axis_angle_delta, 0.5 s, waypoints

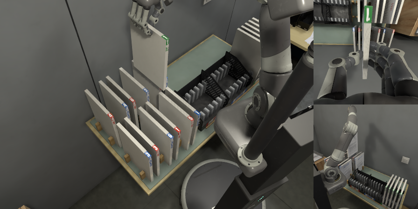R 487 311 641, -1 9 -100, -30 95 9, 10, tips 0 -17 175, 30 16 178, 0 16 178, -30 17 178. Base. Camera -269 612 1261, 53 -23 -82, -42 -91 -2

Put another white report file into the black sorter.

position: 0.6 -18.6 -2.4; rotation: -0.63 0.78 0.01 1.0; gripper: 0.0; thumb: 0.0 1.8 -0.8; index: 0.0 -1.2 -0.4; middle: 0.0 -1.0 -0.4; ring: 0.0 -1.0 -0.4
base: 0.0 0.0 0.0
